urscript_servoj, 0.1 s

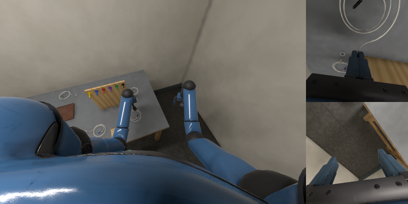R joints -11 23 88 0 -111 11, 555 -120 182, 0 0 -100, 0 100 0, 94. L joints 7 4 103 -6 -94 24, 506 290 133, 22 14 -97, -52 85 0, 3. Torso joints 783. Base. Camera 98 14 894, 52 11 -85, 20 -98 0
servoj([-0.1992, 0.3983, 1.5366, -0.0002, -1.9348, 0.1991]) # right
rq_move(0) # right
servoj([0.1178, 0.0752, 1.8041, -0.1083, -1.6363, 0.4143]) # left
rq_move(246) # left
set_torso([0.783])
set_base([0.000, 0.000, 0.0000])

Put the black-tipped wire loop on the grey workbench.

servoj([0.1435, 0.1415, 1.6973, -0.0424, -1.7306, 0.4003]) # left
rq_move(255) # left
set_base([0.000, 0.000, -0.0005])
